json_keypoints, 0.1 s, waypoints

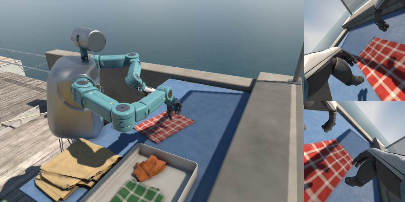R 559 -225 118, 6 4 -100, 76 65 7, 48, tips 15 15 124, 21 78 125, 4 78 125. L 468 -65 118, 7 3 -100, -93 -36 -7, 48, tips 15 -15 124, 21 -78 125, 4 -78 125. Base. Camera 234 -1239 752, 17 87 -46, 98 -21 -3
{"right": {"points": [551.9, -230.0, 237.5, 533.0, -246.9, 115.4, 584.4, -202.7, 120.2], "thumb": [15.3, 15.3, 124.0], "index": [21.0, 78.1, 125.2], "middle": [3.9, 78.5, 125.3]}, "left": {"points": [459.6, -67.8, 237.7, 436.0, -76.9, 115.5, 499.6, -52.6, 120.5], "thumb": [15.0, -15.1, 124.1], "index": [21.2, -78.3, 125.2], "middle": [4.0, -78.5, 125.4]}, "base": [0.0, 0.0, 0.000]}

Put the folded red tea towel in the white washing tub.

{"right": {"points": [554.4, -227.9, 231.7, 533.0, -246.4, 109.4, 589.1, -199.2, 114.6], "thumb": [15.3, 12.3, 124.0], "index": [21.0, 81.1, 125.1], "middle": [3.9, 81.5, 125.3]}, "left": {"points": [461.6, -67.4, 231.8, 435.2, -77.4, 109.4, 504.2, -52.0, 114.7], "thumb": [15.0, -12.1, 124.1], "index": [21.2, -81.3, 125.2], "middle": [4.1, -81.5, 125.4]}, "base": [0.0, 0.1, 0.000]}
